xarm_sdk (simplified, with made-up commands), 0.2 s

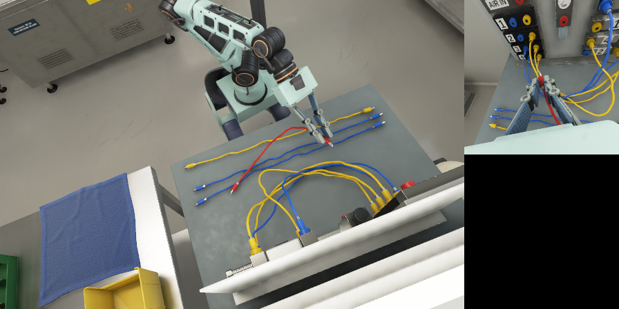R 500 14 217, 76 11 -64, 15 -99 0, 13. Camera 803 -270 934, -47 5 -88, 45 87 -19
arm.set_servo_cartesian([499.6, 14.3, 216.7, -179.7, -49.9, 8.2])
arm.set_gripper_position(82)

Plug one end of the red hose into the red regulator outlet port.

arm.set_servo_cartesian([543.5, -14.4, 228.6, -179.8, -50.3, -0.4])
arm.set_gripper_position(0)
